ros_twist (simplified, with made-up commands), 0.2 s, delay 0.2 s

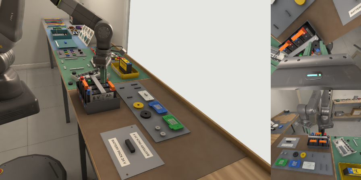R 425 -310 1032, 0 0 -100, -72 -69 0, 26. Base. Camera -27 -1010 1433, 60 64 -48, 75 -66 8

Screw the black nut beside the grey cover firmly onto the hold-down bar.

twist: {linear: {x: -0.005, y: -0.002, z: -0.108}, angular: {x: 0.00, y: 0.00, z: 0.00}}
gripper: {position: 0.000}
cmd_vel: {linear: {x: 0.000, y: 0.000}, angular: {z: 0.00}}
